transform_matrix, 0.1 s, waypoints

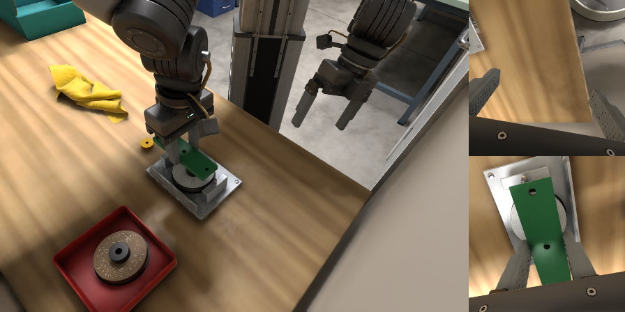R 385 -216 93, 0 0 -100, 73 -68 0, 39. L 319 59 117, 18 -24 -95, -26 92 -28, 110. Camera 746 -163 514, -64 8 -77, 3 100 8
right matrix: 0.681 0.732 -0.001 0.385 0.732 -0.681 -0.002 -0.216 -0.002 0.001 -1.000 0.093; gripper: 0.039
left matrix: -0.949 -0.256 0.184 0.319 -0.296 0.925 -0.240 0.059 -0.109 -0.282 -0.953 0.117; gripper: 0.110

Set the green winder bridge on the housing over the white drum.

right matrix: 0.688 0.726 -0.002 0.386 0.726 -0.688 0.003 -0.201 0.001 -0.004 -1.000 0.089; gripper: 0.030
left matrix: -0.949 -0.257 0.184 0.319 -0.296 0.925 -0.240 0.058 -0.108 -0.282 -0.953 0.117
